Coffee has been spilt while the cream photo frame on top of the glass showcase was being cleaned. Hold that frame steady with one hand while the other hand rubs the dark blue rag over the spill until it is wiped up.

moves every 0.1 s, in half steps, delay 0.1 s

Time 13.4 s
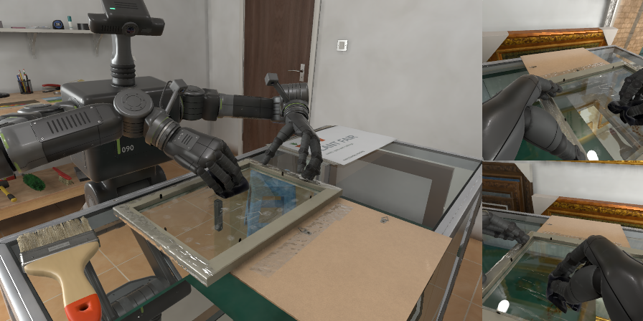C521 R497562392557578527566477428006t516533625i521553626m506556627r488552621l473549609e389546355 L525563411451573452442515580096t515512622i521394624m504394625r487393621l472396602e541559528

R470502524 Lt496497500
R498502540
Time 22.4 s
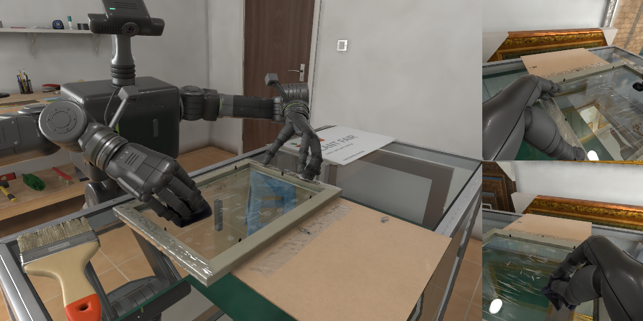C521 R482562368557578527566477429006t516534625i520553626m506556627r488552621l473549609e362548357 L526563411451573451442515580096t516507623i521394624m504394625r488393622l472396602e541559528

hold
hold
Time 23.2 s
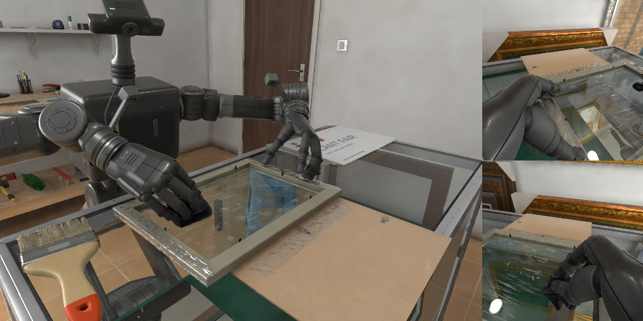C521 R482562368557578527566477429006t516534625i520553626m506556627r488552621l473549609e362548357 L526563411451573451442515580096t516507623i521394624m504394625r487393622l472396602e541559528

hold
hold
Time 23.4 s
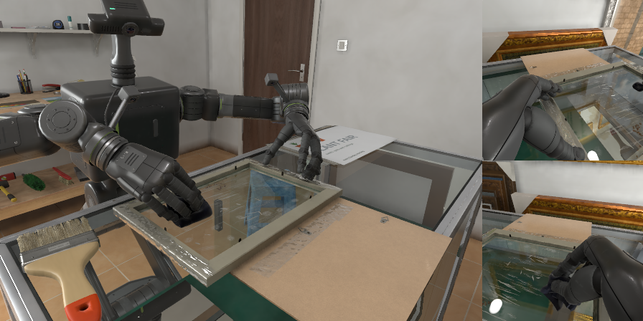C521 R482562368557578527566477429006t516534625i520553626m506556627r488552621l473549609e362548357 L526563411451573451442515580096t516507623i521394624m504394625r487393622l472396602e541559528

hold
hold
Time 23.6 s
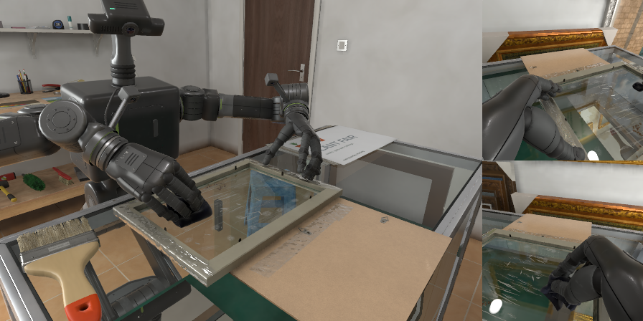C521 R482562368557578527566477429006t516534625i520553626m506556627r488552621l473549609e362548357 L526563411451573451442515580096t516507623i521394624m504394625r487393622l472396602e541559528

hold
hold
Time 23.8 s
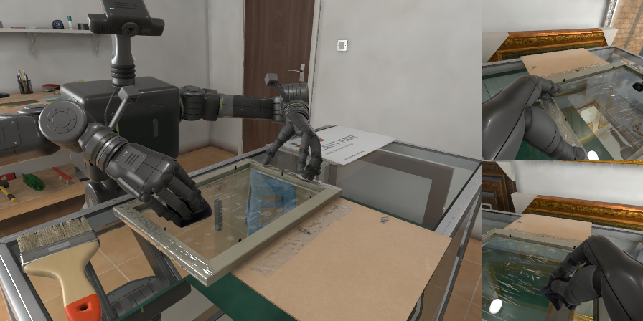C521 R482562368557578527566477429006t516534625i520553626m506556627r488552621l473549609e362548357 L526563411451573451442515580096t516507623i521394624m504394625r487393622l472396602e541559528

Lr499502500
hold
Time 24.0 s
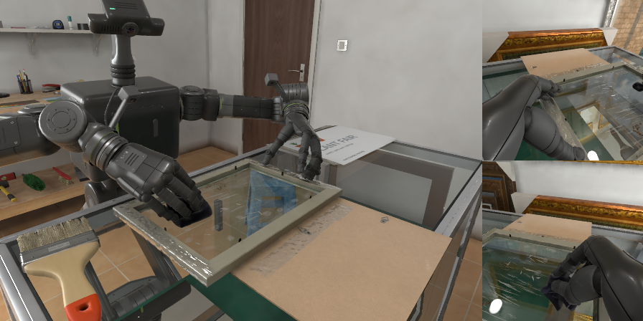C521 R482562368557578527566477429006t516534625i520553626m506556627r488552621l473549609e362548357 L526563411451573451442515580096t516507623i521394624m504394625r487393622l472396602e541559528

hold
hold
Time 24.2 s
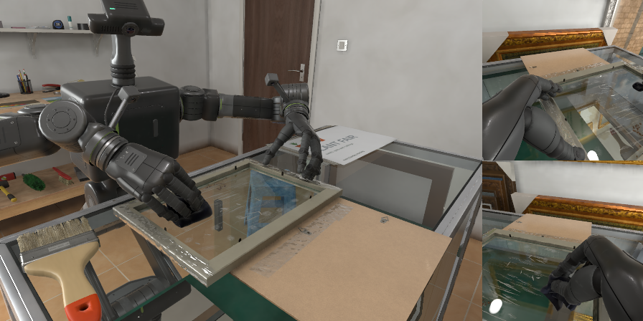C521 R482562368557578527566477429006t516534625i520553626m506556627r488552621l473549609e362548357 L526563411451573452442515580096t516508623i521394624m504394625r487393621l472396602e541559528

hold
hold
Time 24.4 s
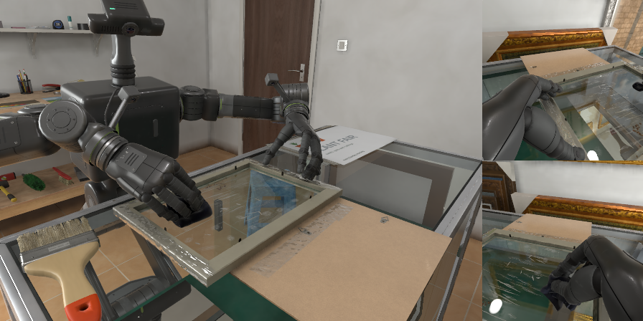C521 R482562368557578527566477429006t516534625i520553626m506556627r488552621l473549609e362548357 L526563411451573452442515580096t516508623i521394624m504394625r488393621l472396602e541559528

R501502501
R503502521
